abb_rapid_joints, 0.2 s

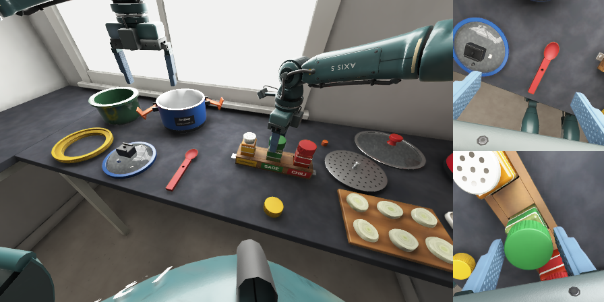R joints 117 14 -130 75 -53 69 162, 541 -100 102, -1 0 -100, 89 -46 -1, 60. L joints 124 34 -111 66 -65 100 -151, 540 263 280, 0 1 -100, 0 -100 -1, 110. Torso joints 305. Base. Camera 112 10 440, 73 9 -67, 12 -99 0
T_ROB_R: MoveAbsJ [116.9,13.6,-130.3,74.5,-53.2,69.2,161.7], vmax, fine, tool0;
T_ROB_R: g_MoveTo 60.2;
T_ROB_L: MoveAbsJ [124.3,34.3,-111.4,66.4,-64.5,100.4,-150.9], vmax, fine, tool0;
T_ROB_L: g_MoveTo 110.0;
Set_torso [305.3];
Set_base [0.0,0.0,0.0];

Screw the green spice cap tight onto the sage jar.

T_ROB_R: MoveAbsJ [116.2,14.6,-128.6,74.6,-54.5,70.0,153.1], vmax, fine, tool0;
Set_base [-0.1,-0.1,0.0];
